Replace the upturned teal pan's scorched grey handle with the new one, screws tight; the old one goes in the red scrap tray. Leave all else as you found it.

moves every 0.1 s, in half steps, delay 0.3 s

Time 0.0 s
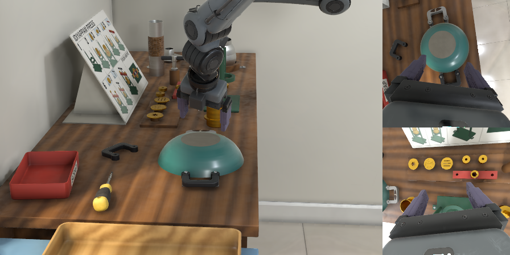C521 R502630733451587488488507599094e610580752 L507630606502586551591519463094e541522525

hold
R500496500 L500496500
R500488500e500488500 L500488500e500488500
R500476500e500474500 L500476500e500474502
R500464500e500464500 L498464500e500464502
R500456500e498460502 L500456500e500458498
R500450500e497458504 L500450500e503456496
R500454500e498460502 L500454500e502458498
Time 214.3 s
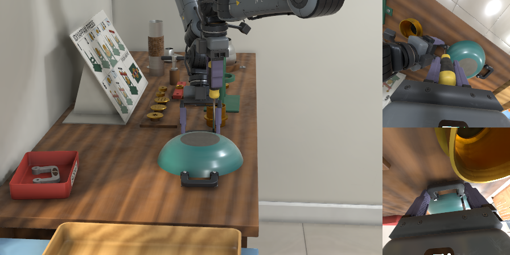C521 R505660660498587450600500498085e481542737 L514622654501600500525500403030e563551579

L500510500501520501500
L499504499500572500500
L496502498500594500500
L496502498500598500500
L496502498500598500500
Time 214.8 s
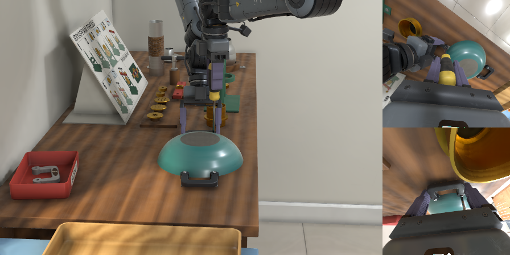C521 R505660660498587450600500498085e481542737 L514624654500600500517500401030e562551579

L497502500500598500500
L496502501501600501500
L497502503500600503500e458502499
L496502504500598503500
L496502504500598503500
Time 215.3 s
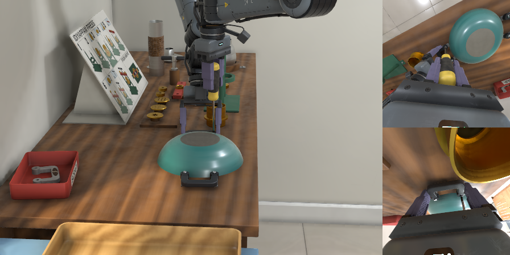C521 R505660660498587450600500498085e481542737 L513624654501600500431501428030e559552580

L498502504501600501500
L498502504503598503500
L498502504503598503500e428490488
L498502504503598503500
L500502506503598503500
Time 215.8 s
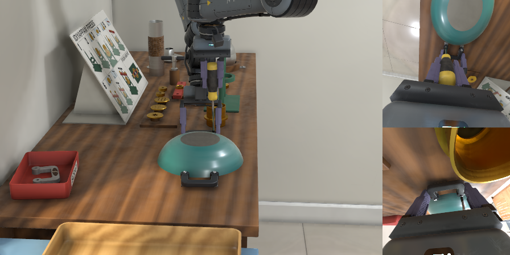C521 R505660660499587450600500498085e481542737 L513624655501600499401501514030e550552583

L500502506501598501500
L501502504503598500500
L503502503504598502500
L504502502504600502500
L504502502503600500500
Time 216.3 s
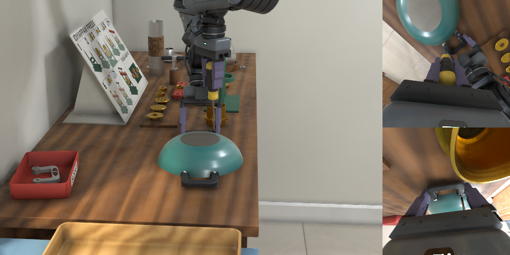C521 R505660661499587450600500498085e481541737 L513624656501600498452502588030e532549583

L504502502501598499500
L506502500501598499500
L504502499503598500500
L506502497503598500500
L503502497500598500500e460472510
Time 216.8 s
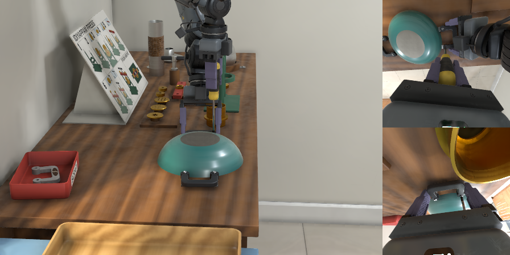C521 R505660661499587450600500498085e481542737 L514624656500600499543501590030e513541582

L503502497500588500500e481488507
L501494499500540500500
L500488500500484500500
L499490501500436500500
L500496500500404500500
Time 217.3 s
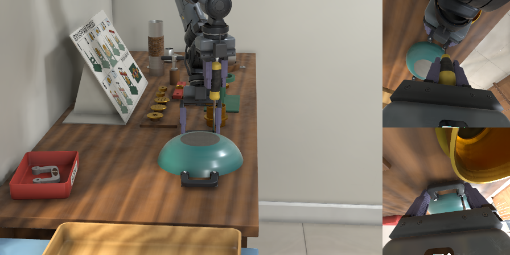C521 R505660661499587450600500498085e481542737 L514624655500600500596500527030e502534584

L501500499500392500500
L499500499500392500500
L499500499500392500500
L499500499500392500500
L501500499500392500500
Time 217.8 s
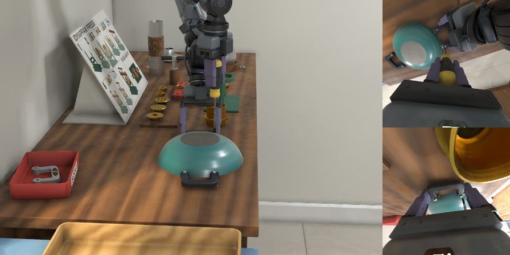C521 R505660660498587450600500498085e481542737 L514622655500600500552500586030e511540581

L501500499499392501500e579530505
L500500500499392501500e590528508
L500500500500392500500e600524507
L500500497500392500500
L500500497500392500500
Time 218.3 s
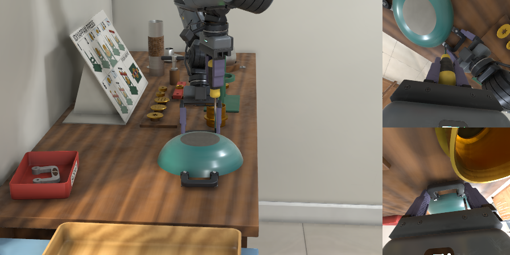C521 R505660660498587450600500498085e481542737 L514622655500600500452500588030e529548581

L497498500499392501500
L497498500500392503500
L500500500501392501500
L500500497501394501500
L500498500500394500500
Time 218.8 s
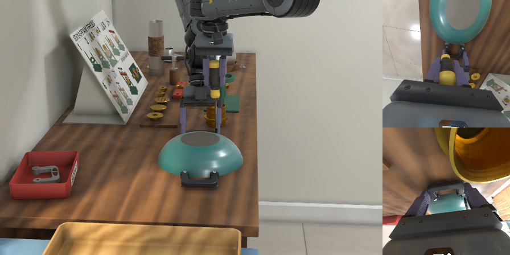C521 R505660660498587450600500498085e481542737 L514622654501600500400501503030e551552582

L499500499500392500500
L500500500501392501500
L499498499501392501500
L500500500500392500500
L500500500500400500500
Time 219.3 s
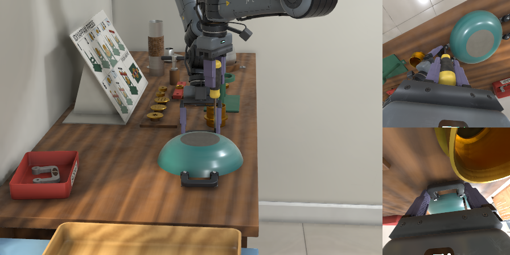C521 R505660660498587450600500498085e481542737 L514622654500600500447500415030e560552580

L499498499499440501500
L499498499499480501500
hold
hold
L500502500501502499500
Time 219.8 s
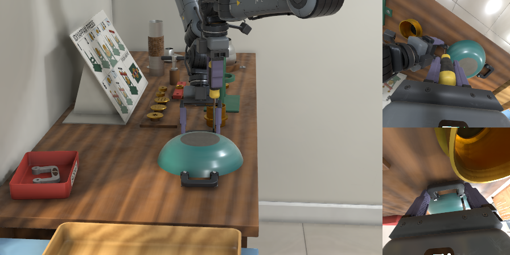C521 R505660660498587450600500498085e481542737 L514622654500600500524500403030e563551579

L500506500501498499500
L503510500500484500500
L503512500500480500500
L500508500500522500500
L499504499501572499500
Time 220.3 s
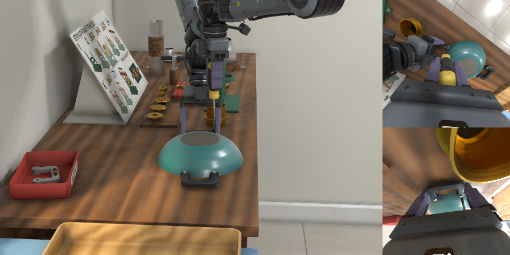C521 R505660660498587450600500498085e481542737 L514623654500600500527500404030e563551579

L497504500501594499500
L497504500500598500500
L497504500500602500500
L499504499501600501500
L499504501501600501500e462500497
